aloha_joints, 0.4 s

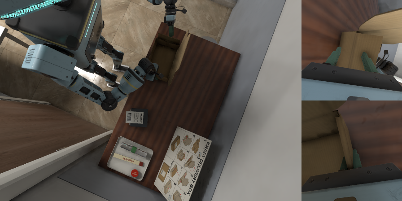R joints 52 17 -60 98 22 -92 63, 477 -71 22, 36 -2 -93, -6 -100 0, 9. L joints 31 34 -12 99 78 -72 21, 494 215 103, 31 -73 -61, -4 -65 76, 64. Torso joints 486. Base. Camera 504 -337 1127, -2 9 -100, 96 28 0
[0.541, 0.592, -0.216, 1.733, 1.357, -1.256, 0.373, 0.58, 0.911, 0.303, -1.050, 1.707, 0.380, -1.599, 1.091, 0.08, 0.486, 0.000, 0.000, 0.000]

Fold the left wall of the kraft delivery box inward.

[0.542, 0.568, -0.241, 1.729, 1.327, -1.236, 0.379, 0.62, 0.903, 0.301, -1.058, 1.698, 0.364, -1.579, 1.101, 0.05, 0.485, 0.000, 0.000, 0.000]
